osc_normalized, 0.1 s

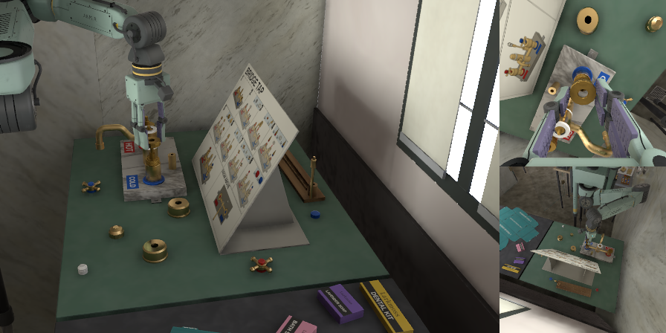R 508 104 900, 0 0 -100, -90 -44 0, 39. Base. Camera 427 -1116 1456, 22 86 -46, 97 -24 2

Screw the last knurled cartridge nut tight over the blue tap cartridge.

[-0.001, -0.004, -0.003, 0.000, 0.000, 0.000, 0.51, 0.000, 0.000, 0.000]
